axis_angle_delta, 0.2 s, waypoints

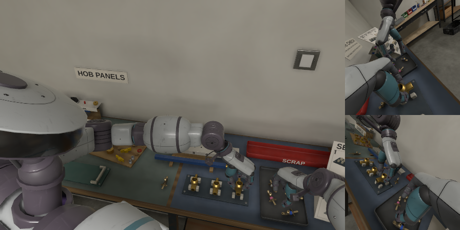R 689 -323 97, 3 12 -99, 70 70 11, 28, tips 21 24 153, 22 91 155, 9 54 93. L 674 -172 69, 1 -2 -100, -34 94 -2, 11, tips 22 -35 153, 23 -78 155, 9 -55 79. Base. Camera -62 -386 954, 66 47 -59, 56 -83 -3

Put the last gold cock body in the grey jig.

right position: 0.0 0.0 0.0; gripper: 2.7; thumb: 0.0 0.1 0.0; index: 0.0 -0.1 0.0; middle: 0.0 0.0 0.0
left position: 0.5 0.1 -0.6; rotation: -0.46 0.79 -0.41 1.2; gripper: 0.0; thumb: 0.3 -2.0 -0.6; index: 0.2 1.8 -0.5; middle: 0.0 0.0 0.0
base: 0.0 0.0 0.0
